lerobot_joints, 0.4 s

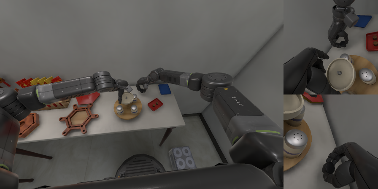R joints 76 21 -101 60 96 -33 -16, 599 -63 60, 0 0 -100, 64 77 0, 24, tips 15 28 124, 23 67 125, 6 67 125, -10 42 56, -22 42 51. L joints 77 36 -89 111 47 -66 58, 471 59 176, 0 0 -100, -91 40 0, 72, tips 15 12 123, 16 -106 124, 7 -44 74, -10 -40 66, -22 -39 60. Torso joints 348. Base. Head -6 50. Camera 75 -8 654, 63 -6 -78, -10 -99 0
{"right_j1.pos": 75.7, "right_j2.pos": 20.9, "right_j3.pos": -100.8, "right_j4.pos": 59.5, "right_j5.pos": 95.8, "right_j6.pos": -32.9, "right_j7.pos": -16.3, "right_grip.pos": 25, "right_thumb_x.pos": 15.0, "right_thumb_y.pos": 28.2, "right_thumb_z.pos": 124.4, "right_index_x.pos": 23.3, "right_index_y.pos": 67.0, "right_index_z.pos": 125.4, "right_middle_x.pos": 5.7, "right_middle_y.pos": 67.2, "right_middle_z.pos": 125.4, "right_ring_x.pos": -10.1, "right_ring_y.pos": 42.4, "right_ring_z.pos": 56.1, "right_little_x.pos": -21.8, "right_little_y.pos": 41.7, "right_little_z.pos": 50.8, "left_j1.pos": 77.5, "left_j2.pos": 36.5, "left_j3.pos": -88.5, "left_j4.pos": 111.1, "left_j5.pos": 47.1, "left_j6.pos": -65.8, "left_j7.pos": 58.2, "left_grip.pos": 75, "left_thumb_x.pos": 15.0, "left_thumb_y.pos": 12.4, "left_thumb_z.pos": 122.9, "left_index_x.pos": 15.5, "left_index_y.pos": -105.6, "left_index_z.pos": 123.6, "left_middle_x.pos": 6.5, "left_middle_y.pos": -43.9, "left_middle_z.pos": 74.4, "left_ring_x.pos": -10.1, "left_ring_y.pos": -40.0, "left_ring_z.pos": 66.1, "left_little_x.pos": -21.6, "left_little_y.pos": -38.6, "left_little_z.pos": 59.8, "t1.pos": 347.8, "forward.pos": 0.0, "left.pos": 0.0, "turn_left.pos": 0.0, "pan.pos": -5.7, "tilt.pos": 50.2}

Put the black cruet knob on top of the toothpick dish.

{"right_j1.pos": 76.9, "right_j2.pos": 21.1, "right_j3.pos": -92.5, "right_j4.pos": 58.0, "right_j5.pos": 107.3, "right_j6.pos": -46.0, "right_j7.pos": -41.7, "right_grip.pos": 9, "right_thumb_x.pos": 16.0, "right_thumb_y.pos": 42.3, "right_thumb_z.pos": 120.5, "right_index_x.pos": 22.4, "right_index_y.pos": 60.3, "right_index_z.pos": 123.9, "right_middle_x.pos": 6.0, "right_middle_y.pos": 60.1, "right_middle_z.pos": 123.1, "right_ring_x.pos": -10.3, "right_ring_y.pos": 42.5, "right_ring_z.pos": 56.0, "right_little_x.pos": -21.5, "right_little_y.pos": 42.0, "right_little_z.pos": 50.3, "left_j1.pos": 80.0, "left_j2.pos": 52.5, "left_j3.pos": -87.2, "left_j4.pos": 117.9, "left_j5.pos": 58.0, "left_j6.pos": -58.3, "left_j7.pos": 41.4, "left_grip.pos": 75, "left_thumb_x.pos": 15.6, "left_thumb_y.pos": 12.3, "left_thumb_z.pos": 123.6, "left_index_x.pos": 15.6, "left_index_y.pos": -105.7, "left_index_z.pos": 123.6, "left_middle_x.pos": 6.5, "left_middle_y.pos": -43.9, "left_middle_z.pos": 74.5, "left_ring_x.pos": -10.2, "left_ring_y.pos": -40.1, "left_ring_z.pos": 65.5, "left_little_x.pos": -21.3, "left_little_y.pos": -38.6, "left_little_z.pos": 59.8, "t1.pos": 348.1, "forward.pos": 0.0, "left.pos": 0.0, "turn_left.pos": 0.0, "pan.pos": -5.7, "tilt.pos": 50.1}
